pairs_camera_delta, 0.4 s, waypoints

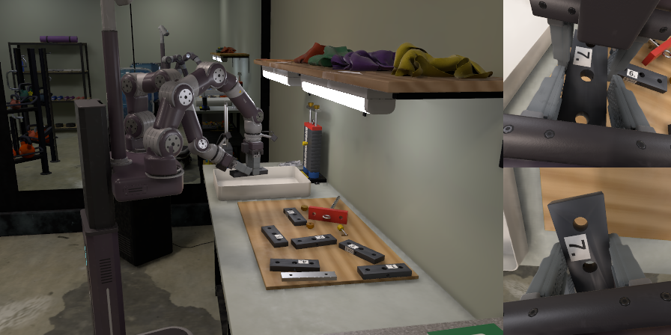R 5 10 1805, -1 97 25, 41 24 -88, 50. L -28 7 1789, 78 41 47, 41 24 -88, 52. Base. Camera 662, 0 -97 -26

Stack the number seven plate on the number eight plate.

R: position x=-1 y=-3 z=+0 rotation rx=+0.5 ry=+0.0 rz=+0.2 grip=-10 | L: position x=+2 y=+0 z=+1 rotation rx=+0.2 ry=+0.2 rz=-0.5 grip=-13 | base forward=+0 left=+0 turn_left=+0.0
